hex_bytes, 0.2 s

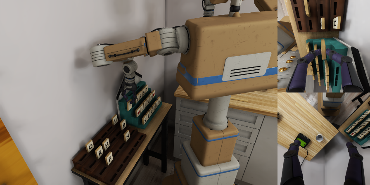R 411 342 1194, 0 100 0, -98 0 -18, 126, tips 0 -74 146, 0 74 147. L -98 633 964, -11 99 6, -88 -12 46, 7, tips 0 11 145, 0 -12 147. Base. Camera 1646, -3 51 86, 100 6 0

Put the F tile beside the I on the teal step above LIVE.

80080080080080080000080080080080080080066A84B83980C7F47FCFFF800800800800800800800800800
